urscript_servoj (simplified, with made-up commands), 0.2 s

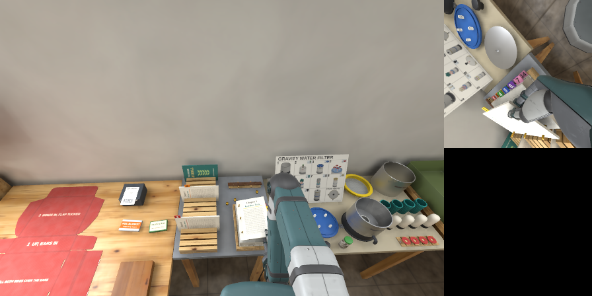R joints -8 91 130 -99 172, 413 39 128, 97 22 10, 12 -10 -99, 1, tips 16 37 125, 21 52 126, 4 55 125. Torso joints 873. Base. Camera 21 186 1028, 71 11 -70, 15 -99 0
servoj([-0.1380, 1.5861, 2.2618, -1.7335, 2.9955])
rq_move(253)
set_thumb([0.016, 0.037, 0.125])
set_index([0.021, 0.052, 0.126])
set_middle([0.004, 0.055, 0.125])
set_torso([0.873])
set_base([0.000, 0.000, 0.0000])

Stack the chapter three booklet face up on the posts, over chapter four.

servoj([-0.1378, 1.5893, 2.2604, -1.7361, 2.9961])
rq_move(255)
set_thumb([0.019, 0.049, 0.121])
set_index([0.021, 0.051, 0.125])
set_middle([0.004, 0.053, 0.125])
set_base([0.000, 0.000, 0.0003])
